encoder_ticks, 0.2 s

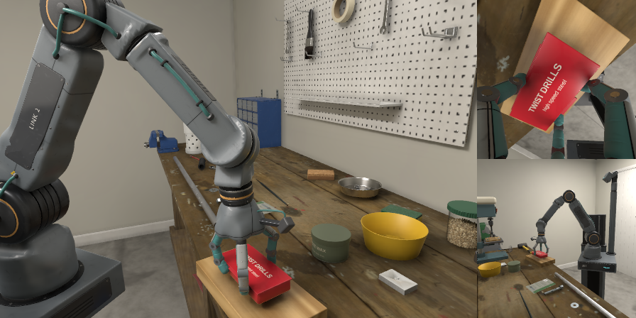R joints 74 25 115 -6 43 125, 200 -423 69, 7 -5 -100, -83 55 -9, 82, tips 0 -58 146, 36 26 146, -36 26 146. Torso joints 528. Camera -264 -652 421, 86 44 -25, 45 -89 -4
2885,2328,3356,1985,2534,3466,82,0,-58,146,36,26,146,-36,26,146,528

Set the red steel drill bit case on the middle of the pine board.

2885,2340,3365,1994,2510,3474,67,0,-46,146,29,18,144,-31,19,145,528
